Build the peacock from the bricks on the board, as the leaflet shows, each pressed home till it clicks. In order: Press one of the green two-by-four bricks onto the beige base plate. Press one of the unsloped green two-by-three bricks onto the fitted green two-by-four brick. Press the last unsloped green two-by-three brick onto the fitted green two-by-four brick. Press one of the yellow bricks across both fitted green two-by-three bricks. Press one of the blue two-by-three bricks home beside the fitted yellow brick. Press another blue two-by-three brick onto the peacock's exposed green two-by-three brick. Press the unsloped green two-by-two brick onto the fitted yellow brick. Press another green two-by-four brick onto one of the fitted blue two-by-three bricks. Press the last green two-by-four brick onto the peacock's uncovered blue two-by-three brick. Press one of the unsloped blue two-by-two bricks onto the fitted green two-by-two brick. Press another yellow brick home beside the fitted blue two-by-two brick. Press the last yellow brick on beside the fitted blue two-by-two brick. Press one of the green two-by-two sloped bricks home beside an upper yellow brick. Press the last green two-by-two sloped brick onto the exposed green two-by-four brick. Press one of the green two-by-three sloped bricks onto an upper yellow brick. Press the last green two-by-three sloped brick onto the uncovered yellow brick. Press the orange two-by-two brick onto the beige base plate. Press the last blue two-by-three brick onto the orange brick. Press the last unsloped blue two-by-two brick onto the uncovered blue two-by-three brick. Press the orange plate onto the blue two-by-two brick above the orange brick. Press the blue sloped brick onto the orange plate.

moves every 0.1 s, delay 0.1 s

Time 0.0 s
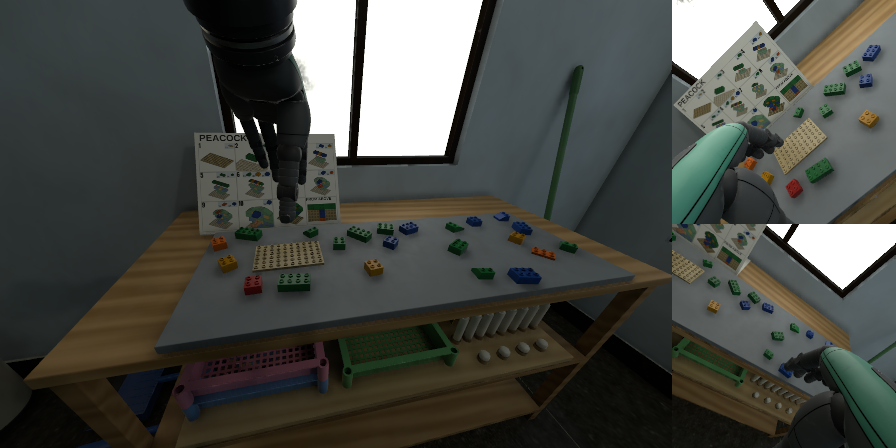C528 R584508274501600500493500600095t515488623i521606624m504606625r487607622l472604602e627515202 L489521310500600500508500400096t515512623i521394624m504394625r487393622l472396602e414500258 E496505

hold
B502502502
B509507506
B517513511
L497502503 B524519516
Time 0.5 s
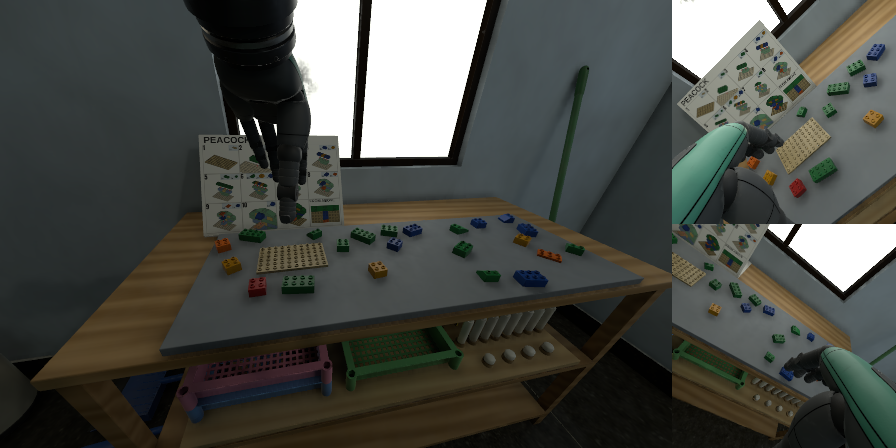C528 R584508274500600500493500600095t515488623i521606624m504606625r487607622l472604602e627515203 L489521310500600501508501400096t515512623i521394624m504394625r487393622l472396602e414500259 E496505

R497500503 B529523519
B532526521
B532526522
B530524521
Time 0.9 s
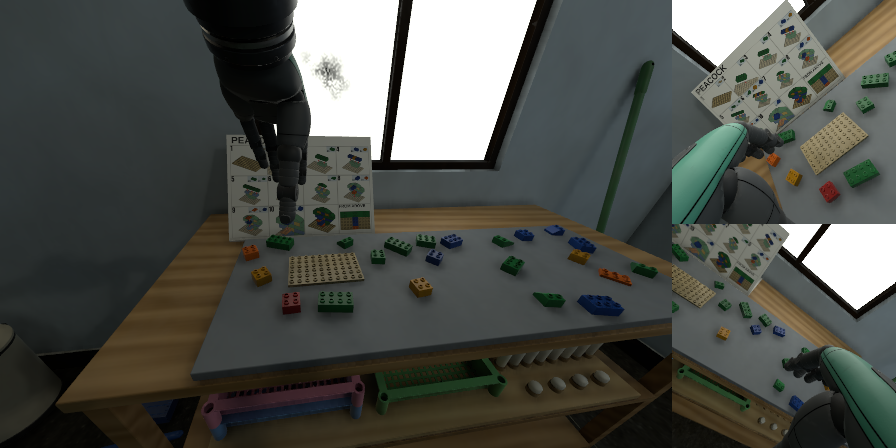C528 R584508274501600500493500600095t515488623i521606624m504606625r487607622l472604602e627515202 L489521310500600500508500400096t515512623i521394624m504394625r487393622l472396602e414500258 E496505

B526521518
B520516513
B513510508
hold
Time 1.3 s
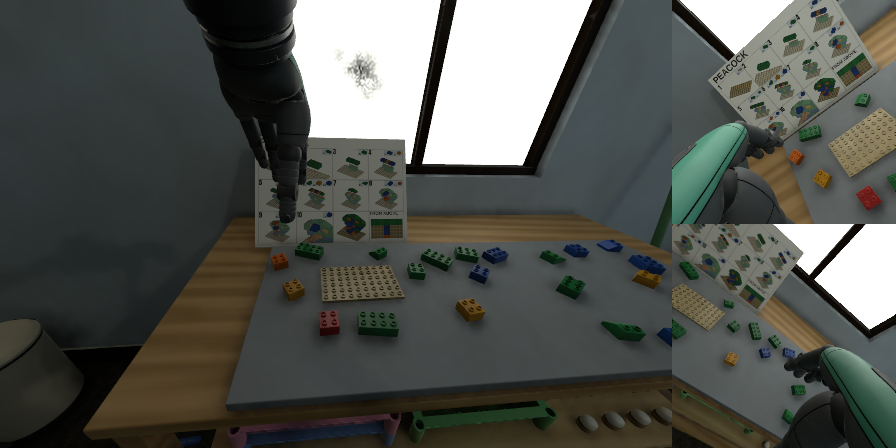C528 R584508274501600499493501600095t515488623i521606624m504606625r487607622l472604602e628515201 L489521310501600500508500400096t515512623i521394624m504394625r487393622l472396602e415500258 E496505

hold
hold
hold
hold
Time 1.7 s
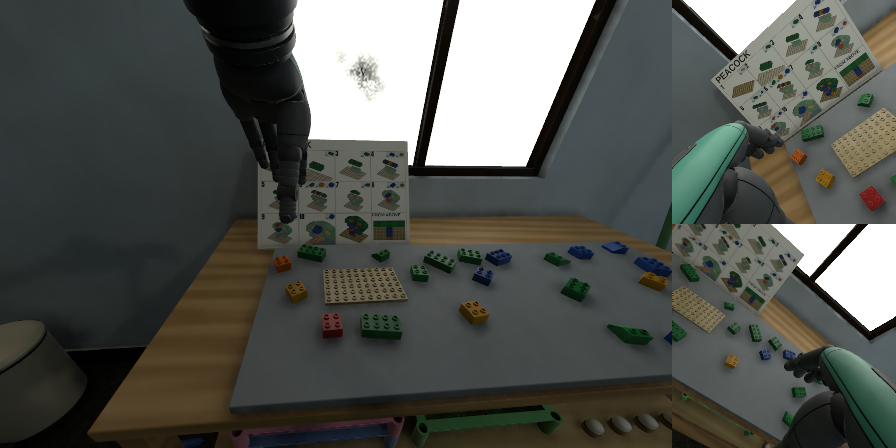C528 R584508274501600500493500600095t515488623i521606624m504606625r487607622l472604602e627515202 L489521310500600500508500400096t515512623i521394624m504394625r487393622l472396602e414500258 E496505

E494502
E474507
E444515
E420522
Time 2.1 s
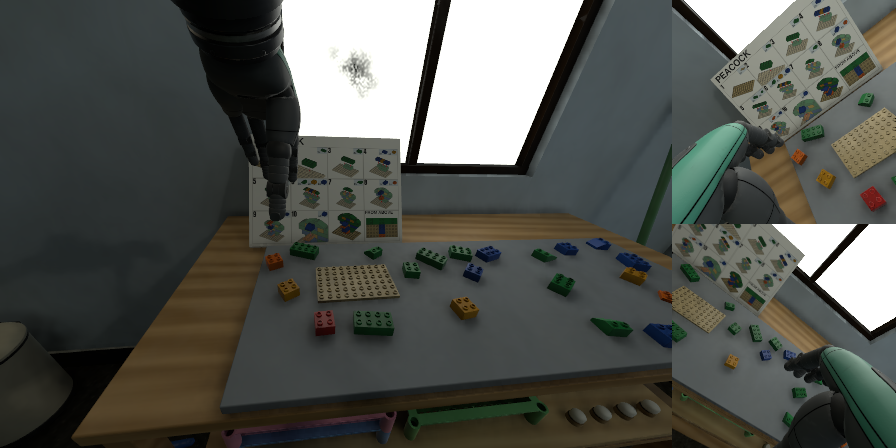C529 R579507281501600500484500599095t515488623i521606624m504606625r487607622l472604602e628514213 L482520309500600500516500401096t515512623i521394624m504394625r487393622l472396602e411499251 E490507

E415523
E433519
hold
hold
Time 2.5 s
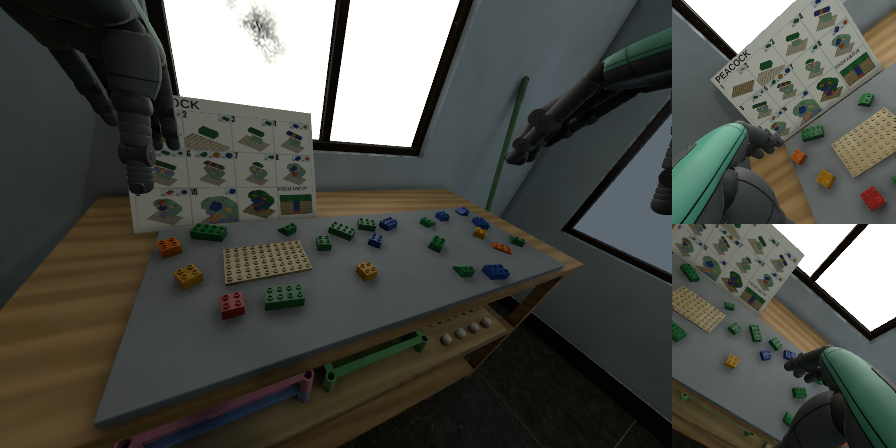C532 R559506301501600500457500590095t515488623i521606624m504606625r487607622l472604602e626513249 L458519300500600500544500410096t515512623i521394624m504394625r487393622l472396602e407498224 E473511

hold
hold
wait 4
Ri501500500r500492501l500499501
Ri502500500m501500500r500462496l502480507
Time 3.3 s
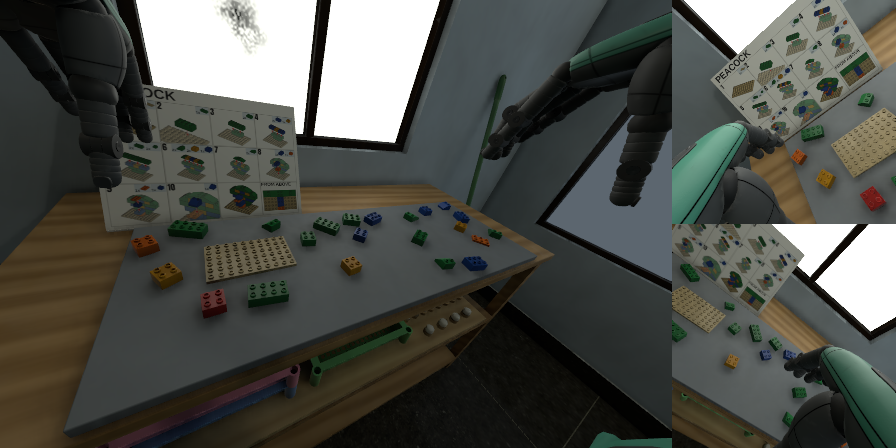C532 R557506302501600500455500589095t515488623i521606624m504606625r487605622l472604602e625513252 L456519299500600500545500411096t515512623i521394624m504394625r487393622l472396602e407498223 E472512

Rm502500500r502437471l505448499
Ri502500500m502500500r502445450l507437472
Rr502471450l505457452
Rr501494471
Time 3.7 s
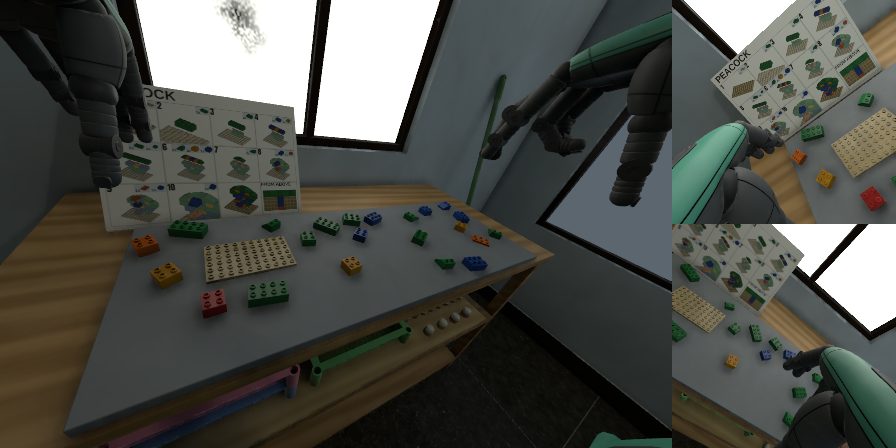C532 R557506302501600500455500589095t515488623i524605624m506606625r490540577l479539580e625513252 L456519299500600500545500411096t515512623i521394624m504394625r487393622l472396602e407498223 E472512

Rl500500480
Rr501501497
Rt500505501i500492501m500494500l501500498 L497500496t500495501i500505501m500506500r500506500l500504502
Rt500511501i500486501m500489500 L491501491t500489501i500511501m500511500r500511500l500508504
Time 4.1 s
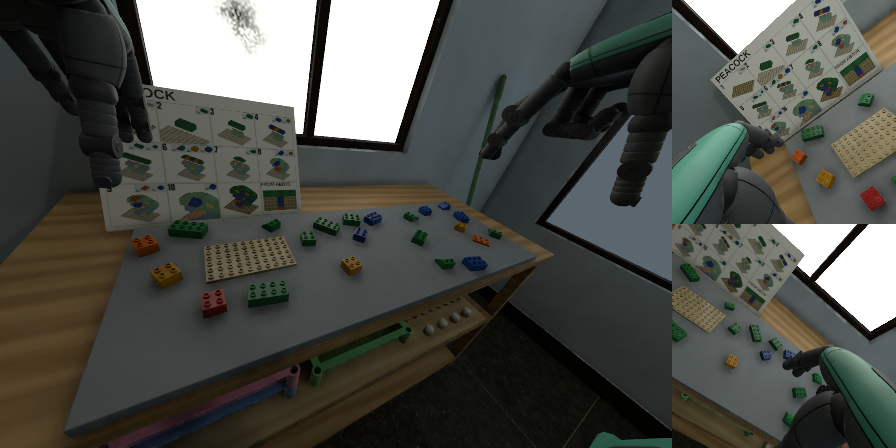C532 R557506302501600500455500589095t515489623i524604625m506605625r490540566l478539560e625513252 L456519299500600500545500411096t515511623i521395625m504395625r488394622l472396603e406498222 E472512

Rt500511501i500486501m500488500 L480502481500501500500t500489501i500512501m500512500r500512500l500508504
Rt500513500i500489500m500488500 L468503469t500487500i500512500m500512500r500512500
Rt500512500i500489500m500488500 L459505460500501500500t500488500i500511500m500512500r500512500l501506503e470517456
Rt500512500i500496500m500488500 L455506456499502500500t500488500i500511500m500512500r500512500l501509503e470521447
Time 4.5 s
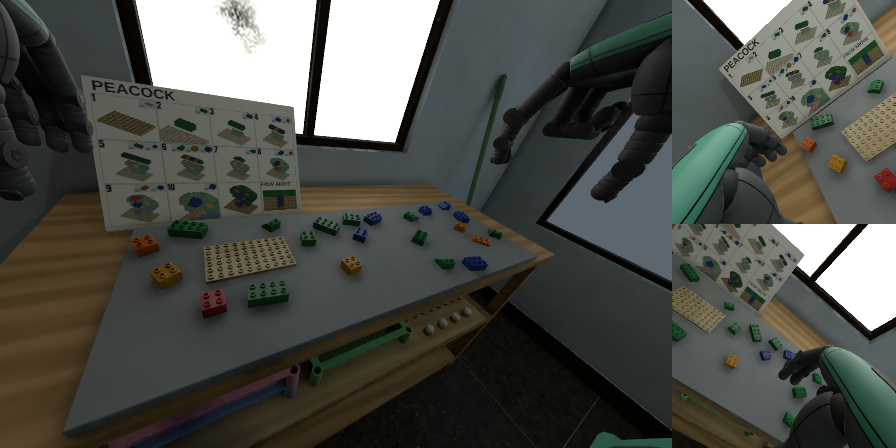C532 R557506302501600500455500589068t515504624i524587626m506590625r491541566l479539560e625513252 L443521287500600501544501410070t515496624i521411625m504410625r488410622l472405607e396504209 E472512

Rt500506500i500496500m500495500 L455505454499502500500t500490500i500505500m500503500r500507500l500510502e476522444
Rt500501500i500500499 L454506454t500499500i500501500m500501500r500501500l500505501
Rt500508500i500494500m500497500r500500499l500500499 L454506455499502500500t500498500i500502500m500501500r500501500l500504500
Rt500501500i500498500m500498500r499500500 L454506455t501486498i500509499m500506499
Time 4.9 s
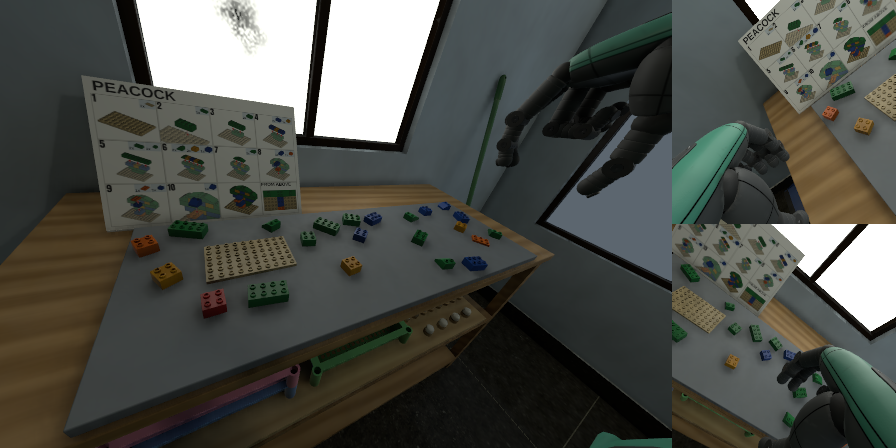C532 R557506302501600500455500589057t515511624i524583625m506584625r491541566l479539560e625513252 L424523267500600501542501409058t515489624i521417626m504415625r488416622l472414609e388515184 E472512

Rt500507499i500496500m500496499r500500499 L454505455499502500500t500499500i500502500m500502500r500502500
Rt500498500i500501500m500499500r500500501 L454506455t500495500i500503500m500503500
L454506455499501500500t499507501i500496501m500500501
Rl500500501 L454506455499502500500i500498500
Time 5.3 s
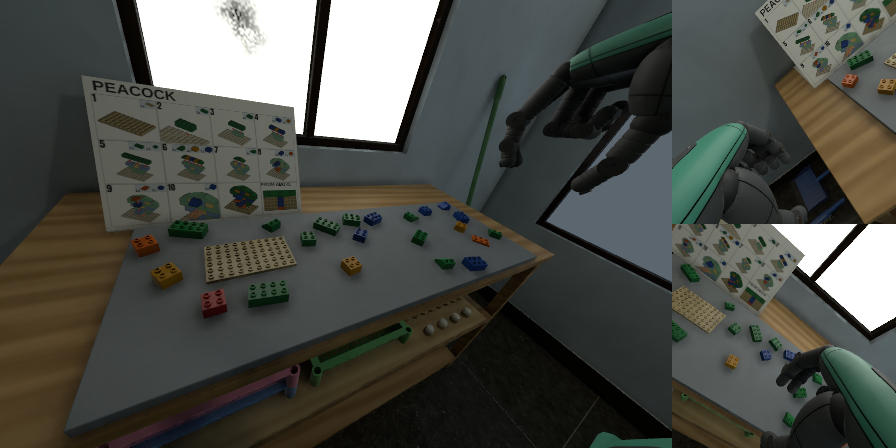C532 R557506302501600500455500589053t515513624i524581625m506581625r490540566l479539559e625513252 L401527245501600500540500408050t515484624i521420626m504419625r488418622l473416609e390528160 E472512

L455505456
L457505458500501500500e516522467
Rr500500499 L465505465500501500500e513518478
L476503476
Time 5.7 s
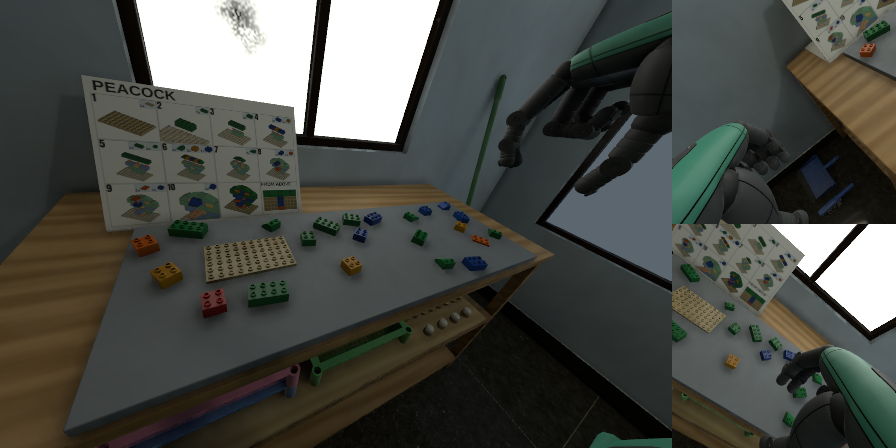C532 R557506302501600500455500589053t515512624i524581625m506581625r490541567l479539560e625513252 L386529229501600501538500407053t515487625i521419625m504419626r488418622l473416609e398537145 E472512

L486501487
L495500495499500501500
hold
L500500501
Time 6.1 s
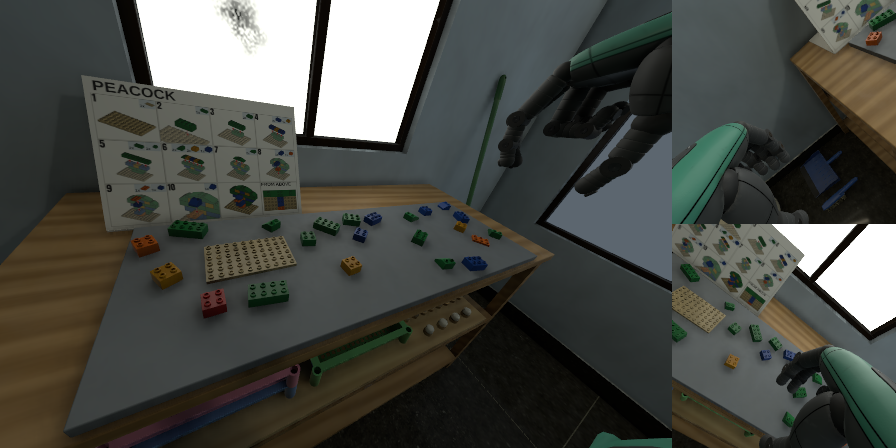C532 R557506302501600500455500589053t515512624i524581625m506581625r490540566l479539560e625513252 L382529226500600500538500407053t515487625i521419625m504419626r488418622l473416609e399539143 E472512

hold
hold
R501499502500500501500
R501500506499501504500
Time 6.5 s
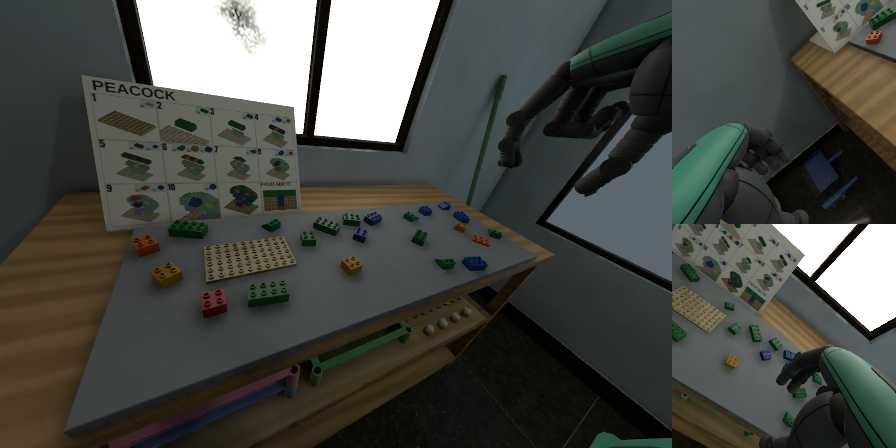C532 R557506303500600500455500589053t515512624i524581625m506581625r490540566l479539560e625513252 L382529226500600500538500407053t515487625i521419625m504419626r488418622l473416609e399539143 E472512

R501500511498501506500
R501501515497501508500e500512514
R501502519495502511500e499516519
R500504524494502512500e497519523
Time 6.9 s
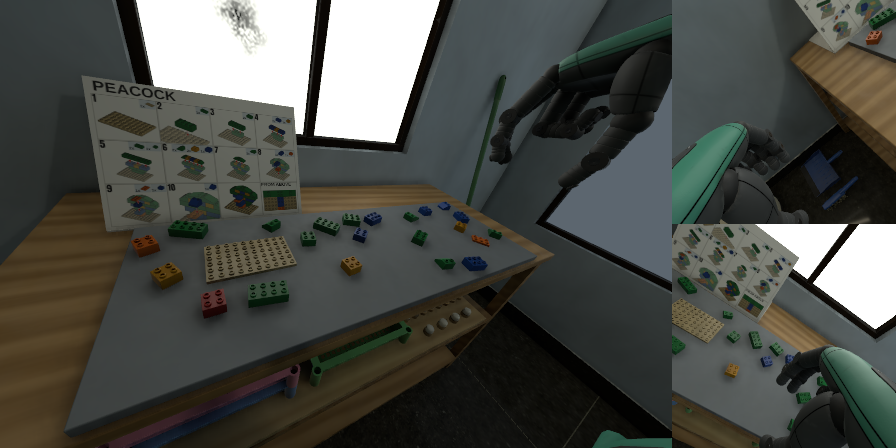C532 R557506309488599495457499590054t515512624i524581625m506581625r490540566l479539560e625518258 L382529226500600500538500407053t515487625i521419625m504419626r488418622l473416609e399539143 E472512

R497506529493502513500e495520526
R493509533492502514500e492521529
R488510536491502514500e488521532
R482515539489501513500e483523536
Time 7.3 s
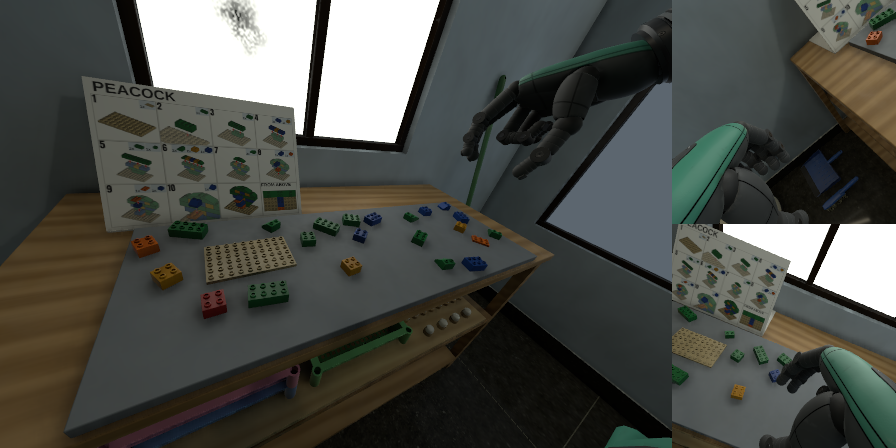C532 R553509322467593484459502591054t515512624i524581625m506581625r490540566l479539560e621527270 L382529226500600500538500407053t515487625i521419625m504419626r488418622l473416609e399539143 E472512

R474518541488501512500e479521538
R465520540487501511500e473517539 Le499501501
R455522538487501508500e468515538
R445525536487500505500e461512539
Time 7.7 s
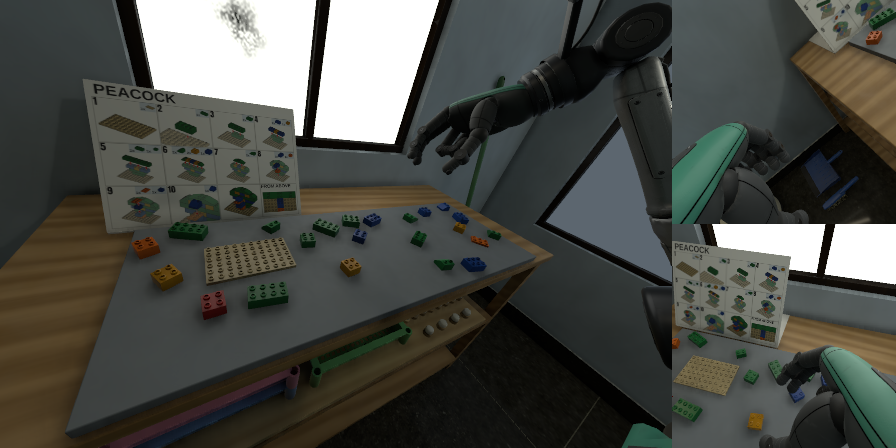C532 R538517339453582466459513590054t515512624i524581625m506581625r490540566l479539560e609536288 L382529226500600500538500407053t515487625i521419625m504419626r488418622l473416609e399539144 E472512

R437525531487500502500e457505536 L500499500
R430526525488500499500e453501533
R425526518491500496500e449497530
R422525512493500493500e445493525
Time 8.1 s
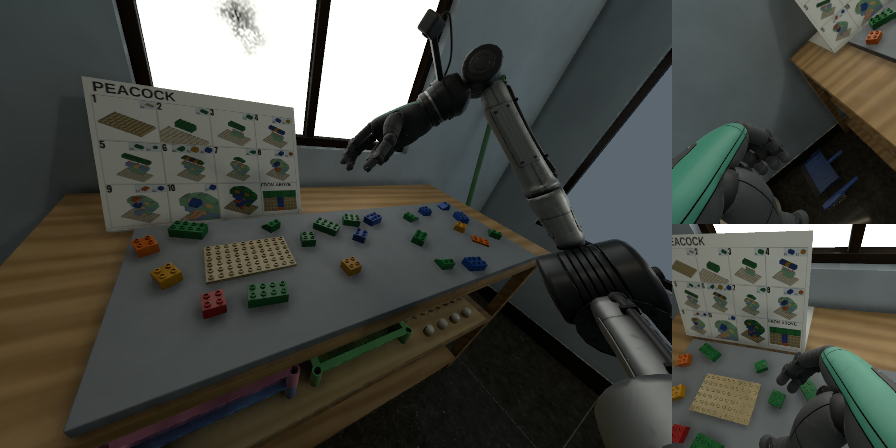C532 R509528350454574451458530586054t515512624i524581625m506581625r490540566l479539560e588536303 L382529226500600500538500407053t515487625i521419625m504419626r488418622l473416609e399539143 E472512

R422523505496500490500e443487520
R425522499499501488500e443484514
R429520495502502487500e444482508
R434516493506503486500e445479502
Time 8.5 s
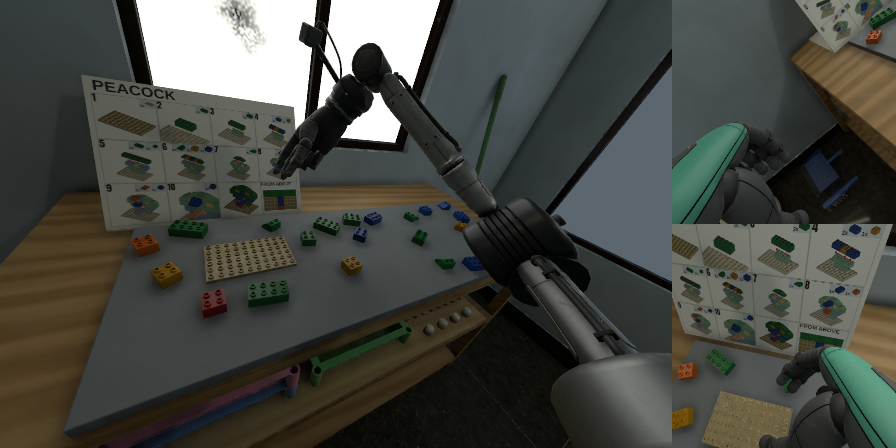C532 R474539350469580449466541585054t515512624i524581625m506581625r490540566l479539560e562530309 L382529226500600500538500407053t515487625i521419625m504419626r488418622l473416609e399539143 E472512

R441514491509503486500e448478497
R448510491511504486500e451477492
R456506493513505487500e454478489
R462502494514505488500e459480485
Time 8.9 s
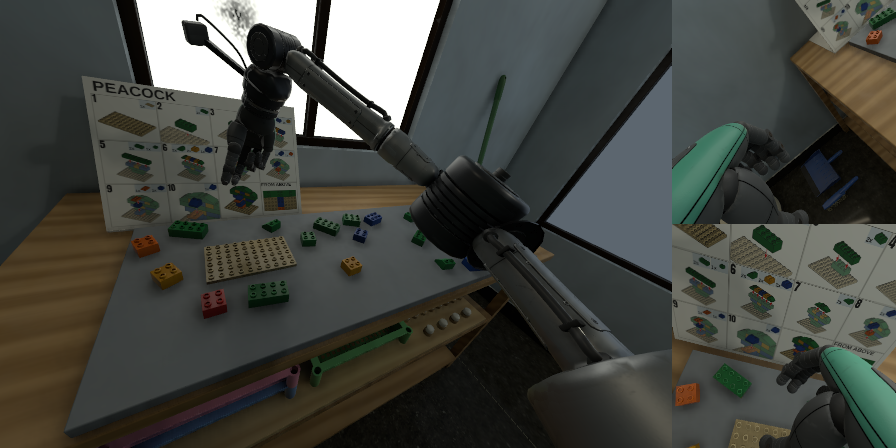C532 R455544347483591462477534591054t515512624i524581625m506581625r490540566l479539560e540520306 L382529226500600500538500407053t515487625i521419625m504419626r488418622l473416609e399539144 E472512

R468497495515504490500e463481484
R474494496515504491500e467484483
R478492497515504493500e473484483
R482490498514503494500
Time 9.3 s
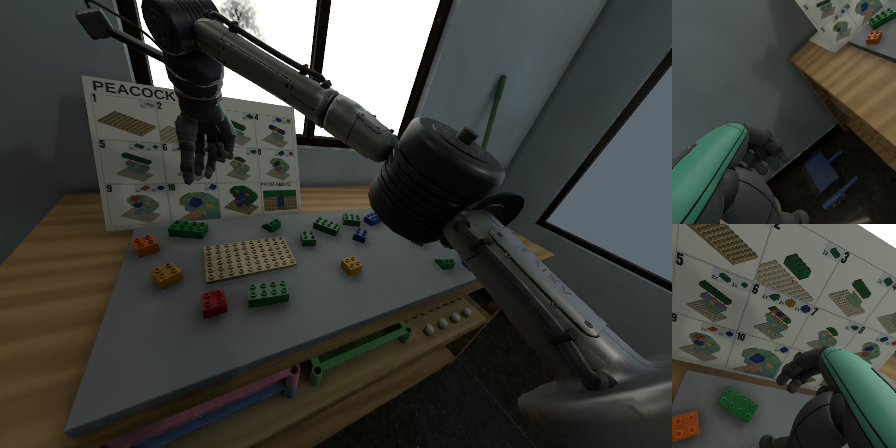C532 R442542347495599485487514598054t515512624i524581625m506581625r490540566l479539560e525513298 L382529226500600500538500407053t515487625i521419625m504419626r488418622l473416609e399539144 E472512

R486490498512503495500
R489491498510503497500
R492493499508502498500
R495494500505501499500
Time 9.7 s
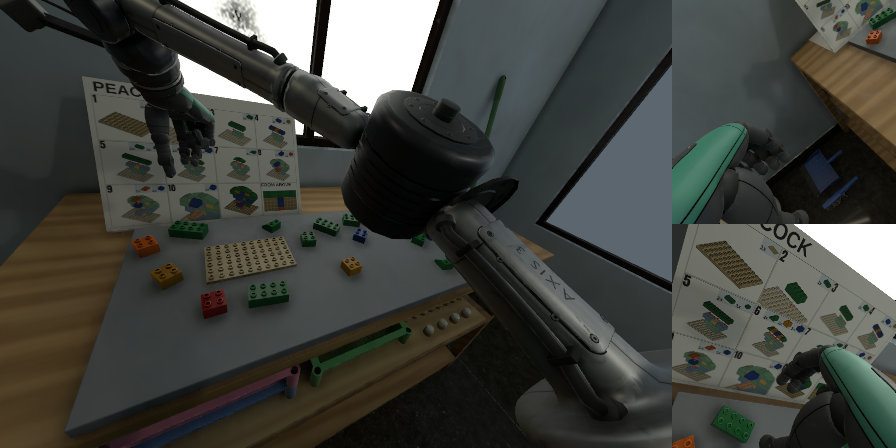C532 R437539346500600499491501600054t515512624i524581625m506581625r490540566l479539560e518510293 L382529226500600500538500407053t515487625i521419625m504419626r488418622l473416609e399539143 E472512

hold
hold
hold
R500506499
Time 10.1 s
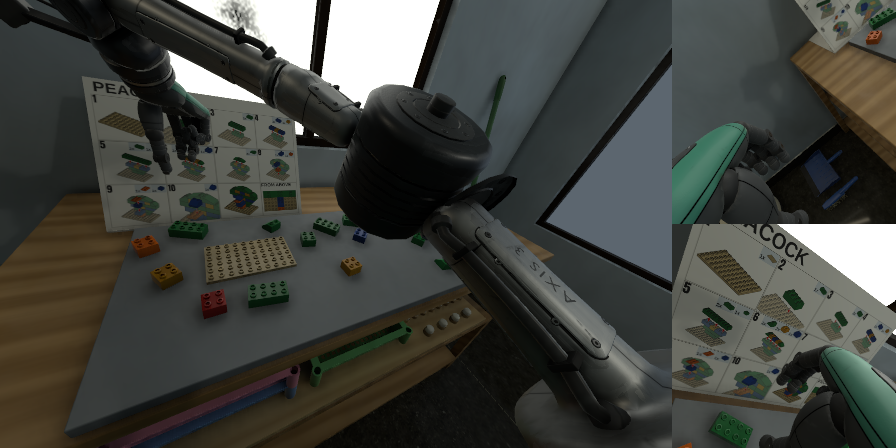C532 R437538347500600500491500600054t515512624i524581625m506581625r490540566l479539560e517510293 L382529226500600500538500407053t515487625i521419625m504419626r488418622l473416609e399539143 E472512

R500515499e506502504
R501529500
R501540500
R500547499500499499500
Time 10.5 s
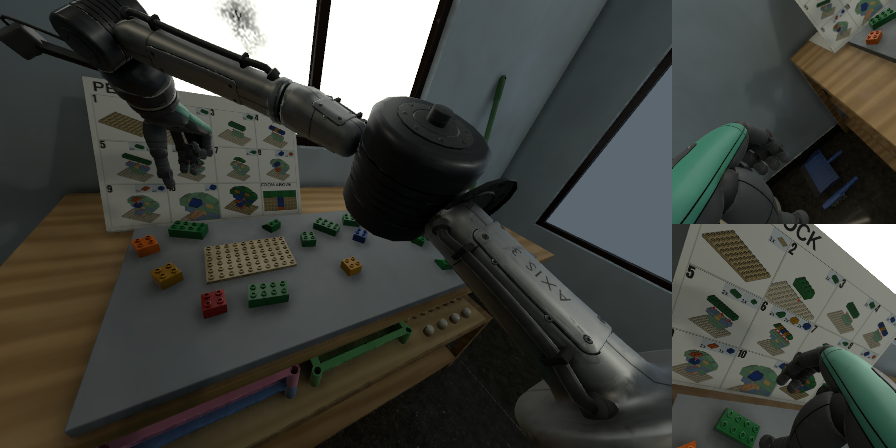C532 R437550346500600500491500600054t515512624i524581625m506581625r490540566l479539560e520514296 L382529226500600500538500407053t515487625i521419625m504419626r488418622l473416609e399539143 E472512

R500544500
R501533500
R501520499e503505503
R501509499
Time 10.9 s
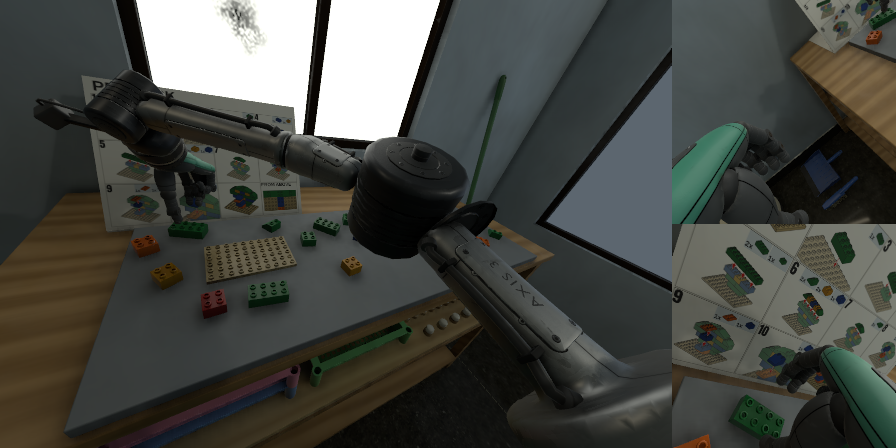C532 R437565346501600500491500600054t515512624i524581625m506581625r490540566l479539560e522519299 L382529226500600500538500407053t515487625i521419625m504419626r488418622l473416609e399539143 E472512

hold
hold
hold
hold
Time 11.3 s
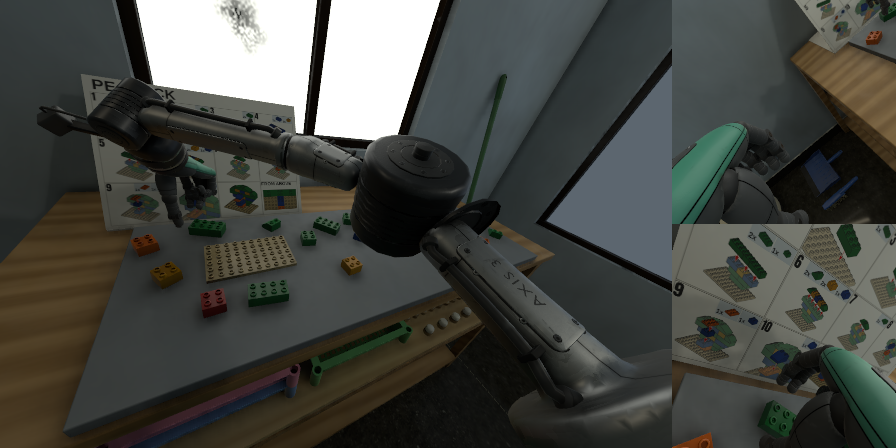C532 R438565346501600500491500600054t515512624i524581625m506581625r490540566l479539560e522519299 L382529226500600500538500407053t515487625i521419625m504419626r488418622l473416609e399539144 E472512

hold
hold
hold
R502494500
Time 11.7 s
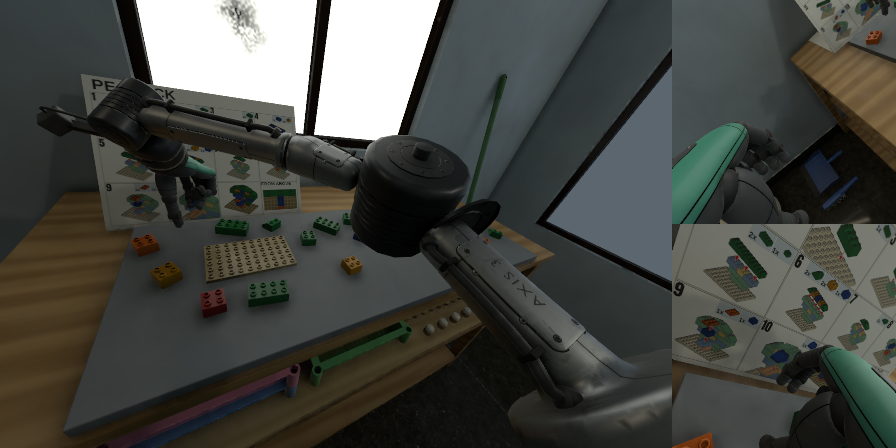C532 R438565346501600500491500600054t515512624i524581625m506581625r490540566l479539560e522519299 L382529226500600500538500407053t515487625i521419625m504419626r488418622l473416609e399539144 E472512

R506489502
R517492505
R527499509500500501500
R528505509
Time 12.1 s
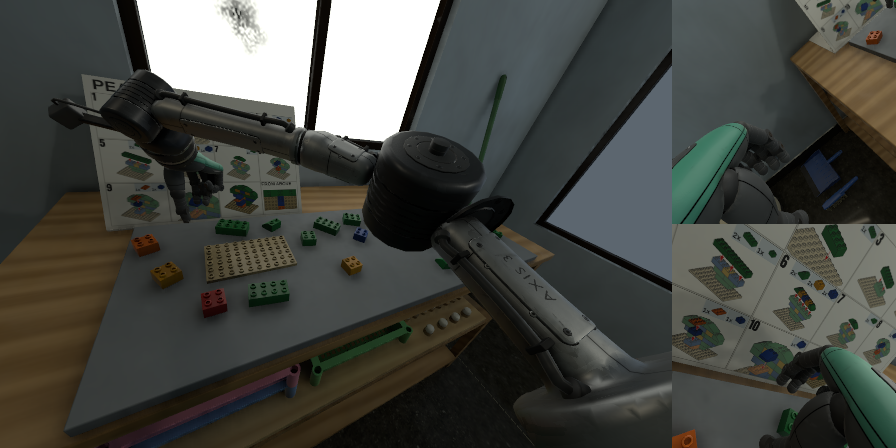C532 R444563348500600500491500600054t515512624i524581625m506581625r490540566l479539560e529518302 L382529226500600500538500407053t515487625i521419625m504419626r488418622l473416609e399539144 E472512

R522508507
R511506503
R503502501
hold
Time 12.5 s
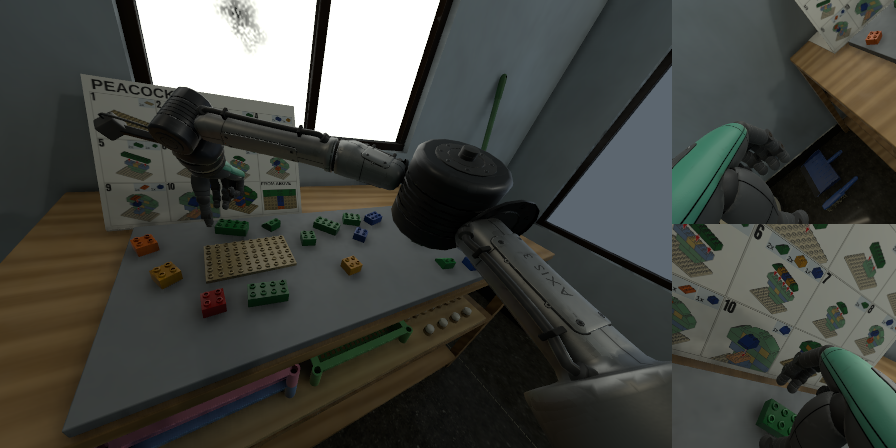C532 R450565350500600500491500600054t515512624i524581625m506581625r490540566l479539560e535519304 L382529226500600500538500407053t515487625i521419625m504419626r488418622l473416609e399539144 E472512

hold
R502495500
R504490500
R510492502e509493501
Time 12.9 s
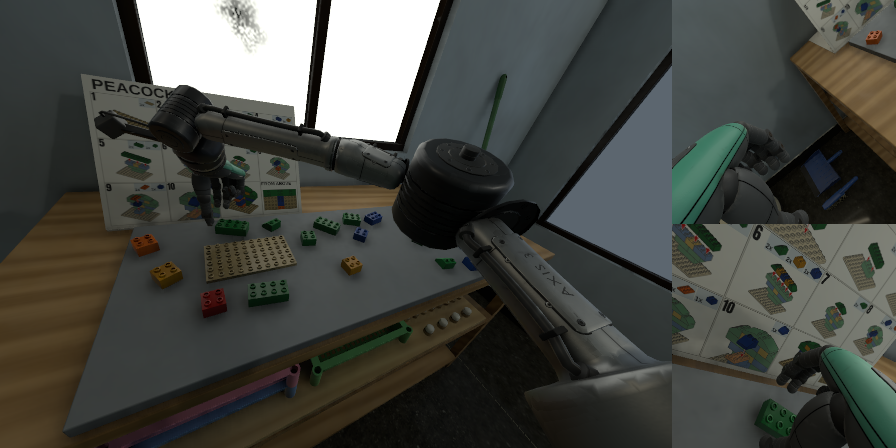C532 R451563350500600500491500600054t515512624i524581625m506581625r490540566l479539560e536518304 L382529226500600500538500407053t515487625i521419625m504419626r488418622l473416609e399539143 E472512

R516498503
R517505504
R514508503
R508506501
